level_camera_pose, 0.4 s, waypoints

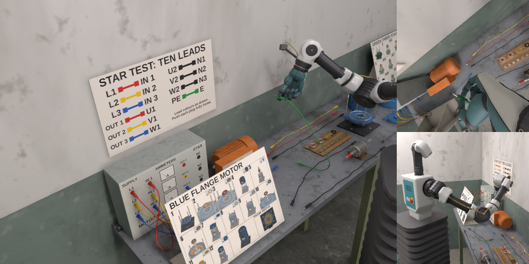R 261 662 1289, -62 48 -62, 8 83 55, 0, tips 20 35 106, 20 54 108, 7 45 63, -10 43 56, -22 42 51. Base. Camera 1004, -5 52 85, 100 9 0
R565665572438548438508583555000t500500500i500500500m500500500r500500500l500500500 B500500500

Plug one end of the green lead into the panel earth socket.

R563671573438546436513586549000t501509495i501493495l501499501
